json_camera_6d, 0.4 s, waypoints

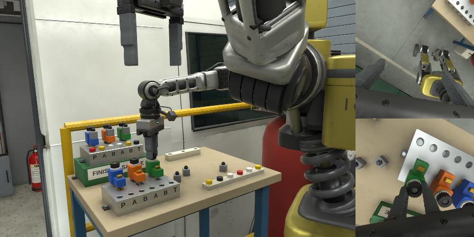R -85 116 915, 2 99 17, -35 16 -92, 26. L -37 -101 466, 2 99 17, 55 -16 82, 110. Base. Camera 391, -2 -99 -17
{"right": {"position": [-0.085, 0.116, 0.915], "rotation": [0.936, 0.037, -0.350, -0.351, 0.164, -0.922], "gripper": 0.026}, "left": {"position": [-0.037, -0.101, 0.466], "rotation": [-0.838, -0.073, 0.541, 0.545, -0.156, 0.824], "gripper": 0.110}, "base": [0.000, 0.000, 0.000]}

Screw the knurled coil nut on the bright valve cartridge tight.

{"right": {"position": [-0.085, 0.117, 0.916], "rotation": [0.286, 0.155, -0.946, -0.958, 0.070, -0.278], "gripper": 0.018}, "left": {"position": [-0.037, -0.100, 0.467], "rotation": [-0.838, -0.073, 0.541, 0.545, -0.156, 0.824], "gripper": 0.110}, "base": [0.000, 0.000, 0.000]}
